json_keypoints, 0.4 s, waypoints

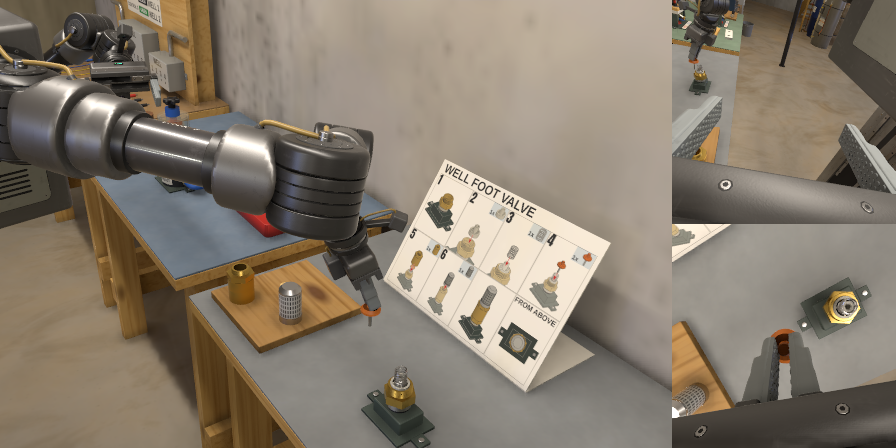R 487 -451 975, 32 -14 -94, -40 -92 0, 11. L 358 118 1190, -34 -92 -22, -94 34 4, 110. Camera -145 -1073 1601, 58 66 -48, 75 -66 2
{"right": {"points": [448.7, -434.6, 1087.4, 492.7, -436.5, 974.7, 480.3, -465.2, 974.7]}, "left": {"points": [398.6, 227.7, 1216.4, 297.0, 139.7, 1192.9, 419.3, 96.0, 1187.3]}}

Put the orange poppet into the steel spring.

{"right": {"points": [441.2, -509.6, 1075.8, 483.5, -521.2, 963.3, 468.3, -544.0, 963.3]}, "left": {"points": [398.7, 228.1, 1216.4, 297.1, 140.1, 1192.8, 419.3, 96.3, 1187.3]}}
